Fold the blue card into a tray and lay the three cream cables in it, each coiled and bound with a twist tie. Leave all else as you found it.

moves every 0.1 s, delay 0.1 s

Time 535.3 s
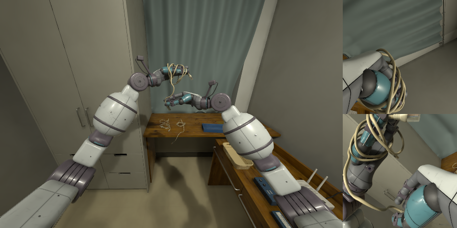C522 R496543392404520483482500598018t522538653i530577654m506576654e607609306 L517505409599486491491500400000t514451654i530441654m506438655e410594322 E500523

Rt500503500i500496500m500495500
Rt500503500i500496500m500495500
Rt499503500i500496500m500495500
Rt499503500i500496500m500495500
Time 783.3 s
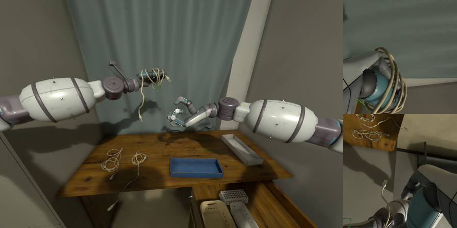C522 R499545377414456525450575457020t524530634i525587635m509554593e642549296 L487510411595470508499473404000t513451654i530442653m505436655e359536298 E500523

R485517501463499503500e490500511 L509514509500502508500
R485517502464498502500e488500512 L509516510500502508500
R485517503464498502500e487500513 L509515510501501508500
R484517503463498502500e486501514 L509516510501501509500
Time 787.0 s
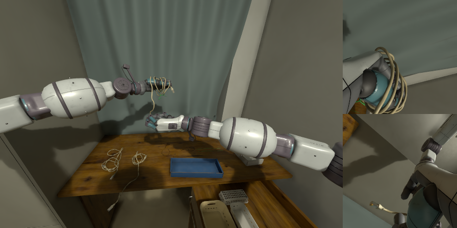C522 R477561393443487581418500443021t524530634i525587635m509554593e628566308 L495524418600491503501474403000t513451654i530442653m505436655e367535305 E500523

R490498514
R491498513
R492498513
R492499512
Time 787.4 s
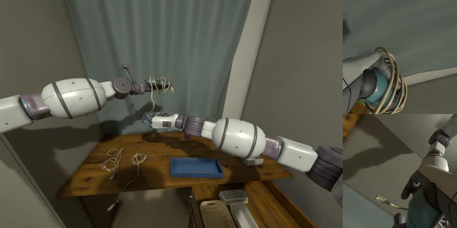C522 R473560399448486584415500448021t524530634i525587635m509554593e622570312 L494524418600491503501474403000t513451654i530442653m505436655e367535305 E500523

R495499508
hold
hold
hold
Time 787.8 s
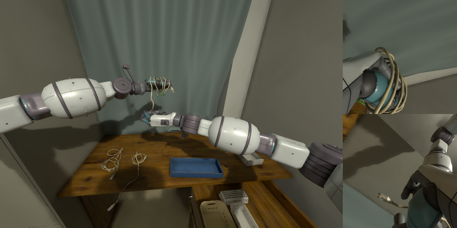C522 R470560402448486584415500448021t524530634i525587635m509554593e619569314 L494524418600491503501474403000t513451654i530442653m505436655e367535305 E500523

hold
hold
R499500500504500503500
R498500499508500505500
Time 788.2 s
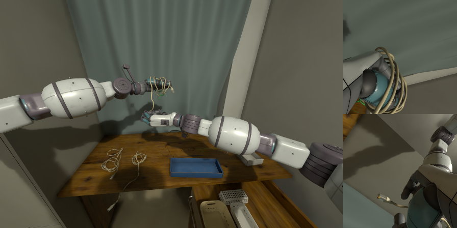C522 R471560402448486584415500448021t524530634i525587635m509554593e619569314 L494524418600491503501474403000t513451654i530442653m505436655e366535305 E500523

R498503499509500506500
R499500499510500506500
R499501499510501506500
R499501499509501506500
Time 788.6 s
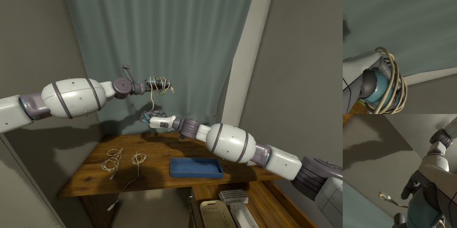C522 R470559401449473582415500447021t524530634i525587635m509554593e616584312 L494524418600491503501474403000t513451654i530442653m505436655e366535305 E500523

R499501499506500504500
R500501500503500502500
hold
Rt500502499i500499500
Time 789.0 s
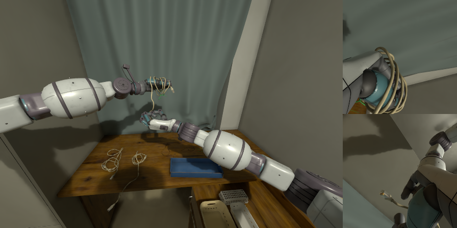C522 R470559401451463579415500448021t524530634i525587635m509554593e613594310 L494524418600491503501474403000t513451654i530442653m505436655e367535305 E500523

Rt500505499i500495500
Rt500505500
Ri500495500
Ri500495500
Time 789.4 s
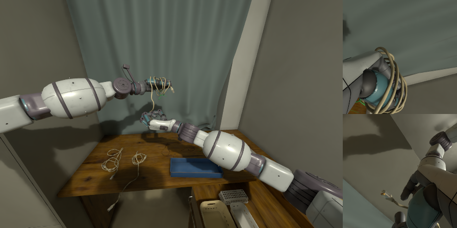C522 R470560401452463579415500448015t524533633i526583635m509554593e612595310 L494524418600491503501474403000t513451654i530442653m505436655e367535305 E500523

Rt500501500i500495500
Rt500502500i500495500
Rt500503500i500495500
Rt500503500i500495500
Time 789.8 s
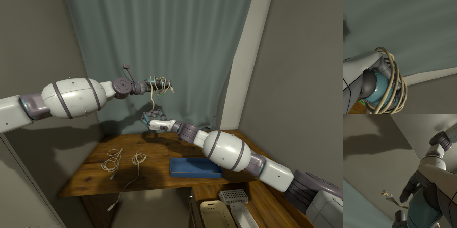C522 R470560401452463579415500448010t524536633i526578635m509554593e612595310 L494524418600491503501474403000t513451654i530442653m505436655e367535305 E500523

Rt500503500i500495500
Rt500503500i500495500
Rt500504500i500495500
Rt500504500i500495500
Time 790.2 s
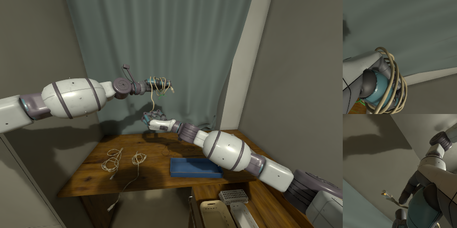C522 R470560401452463579415500448004t524539634i527572635m509554593e612595310 L494524418600491503501474403000t513451654i530442653m505436655e367535305 E500523

Rt500505500i500495500
Rt500505500i500495500
Rt500505499i500495499
Rt500505500i501495499
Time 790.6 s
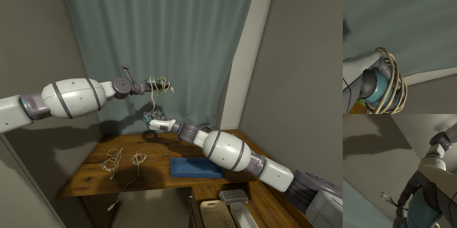C522 R470560401452463579415500448000t524544634i528567636m509554593e612595310 L494524418600491503501474403000t513451654i530442653m505436655e367535305 E500523

Rt500506499
Rt501503498i501497498m500500499
Rt501507496i501493496m500500496
Rt502510494i502490493
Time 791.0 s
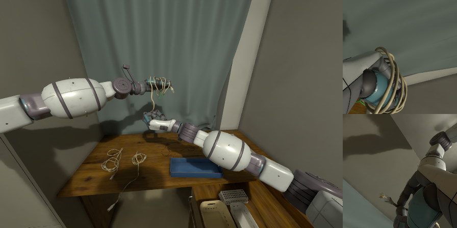C522 R470560401452463579415500448000t524546635i528565637m509554593e612595310 L494524418600491503501474403000t513451654i530442653m505436655e367535305 E500523

Rm500500496
Rt501510495m500500496
Rm500500496
Ri501491495m500500496
